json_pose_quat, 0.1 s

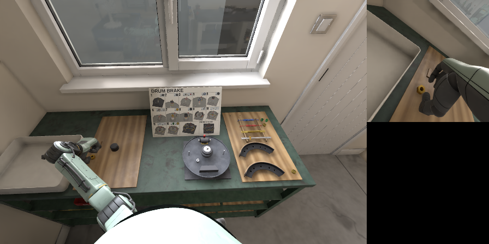R 663 353 41, 0 0 -100, 96 -28 0, 19, tips 22 30 129, 23 84 130, 8 52 89, -13 49 80. Base. Head -14 48. Camera 107 -19 804, 65 -17 -74, -25 -97 0
{"arm": {"position": [0.663, 0.353, 0.041], "rotation": [0.001, 0.799, 0.602, 0.001], "gripper": 0.019, "thumb": [0.022, 0.030, 0.129], "index": [0.023, 0.084, 0.130], "middle": [0.008, 0.052, 0.089], "ring": [-0.013, 0.049, 0.080]}, "base": [0.000, 0.000, 0.000], "head": [-0.248, 0.834]}

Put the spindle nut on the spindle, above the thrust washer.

{"arm": {"position": [0.665, 0.356, 0.031], "rotation": [0.001, 0.806, 0.591, 0.001], "thumb": [0.022, 0.029, 0.129], "index": [0.023, 0.084, 0.131]}}
